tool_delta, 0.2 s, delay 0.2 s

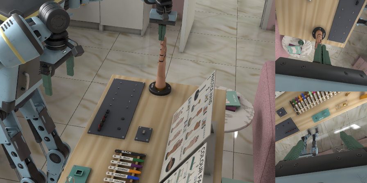R -212 671 1036, 0 100 0, -39 0 -92, 110. L 132 806 1623, -1 100 0, -98 -1 21, 1. Base. Camera 1100, 2 56 83, 100 -3 0

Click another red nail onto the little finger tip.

R500500500 L498497516500500500499 B500500500
